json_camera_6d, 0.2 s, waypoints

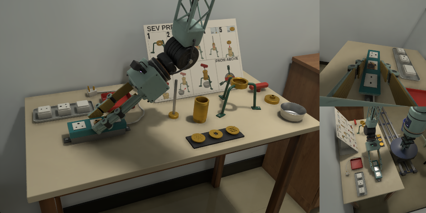R -194 43 940, -78 63 3, -38 -49 78, 58. Camera 589, 4 -85 -52
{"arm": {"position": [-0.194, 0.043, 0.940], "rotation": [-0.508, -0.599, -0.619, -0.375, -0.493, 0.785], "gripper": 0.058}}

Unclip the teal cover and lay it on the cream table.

{"arm": {"position": [-0.195, 0.041, 0.937], "rotation": [-0.499, -0.597, -0.628, -0.387, -0.495, 0.778], "gripper": 0.048}}
